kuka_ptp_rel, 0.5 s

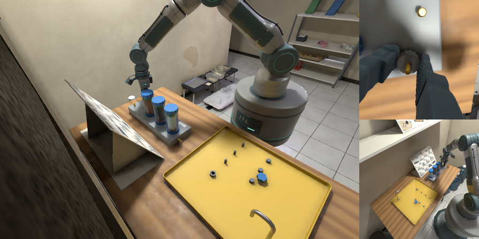R joints 40 44 87 -5 45 164, 505 -423 60, 0 -8 -100, -36 -93 7, 31. Torso joints 142. Base. Camera 857 328 569, -47 -61 -64, -77 63 -4

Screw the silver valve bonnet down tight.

PTP_REL {A1 0.69, A2 0.66, A3 -1.30, A4 4.39, A5 -0.57, A6 -43.17}
GRIP(37.8)
